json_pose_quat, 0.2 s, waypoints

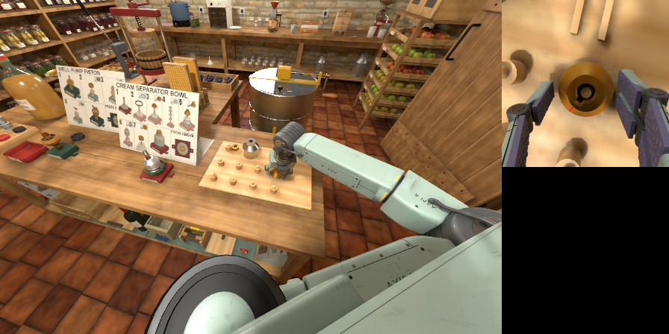R 597 -297 37, 30 -13 -95, -40 -92 0, 66. Base. Head -22 48. Camera 229 -30 557, 62 -25 -74, -38 -93 0
{"arm": {"position": [0.597, -0.297, 0.037], "rotation": [0.033, 0.966, -0.201, 0.162], "gripper": 0.066}, "base": [0.000, 0.000, 0.000], "head": [-0.389, 0.838]}

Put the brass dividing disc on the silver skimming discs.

{"arm": {"position": [0.597, -0.297, 0.038], "rotation": [0.034, 0.966, -0.198, 0.162], "gripper": 0.050}, "base": [0.000, -0.001, 0.000], "head": [-0.387, 0.838]}
